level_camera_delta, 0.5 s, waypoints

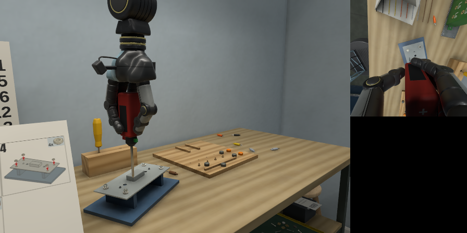R -104 121 606, -5 100 4, -72 -6 69, 36, tips 0 -19 174, 30 14 176, 0 40 179, -30 12 176. Camera 349, 0 17 99, 100 2 0

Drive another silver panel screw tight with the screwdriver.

R490502478500500500484t500515494i500497499m500479497r500497499
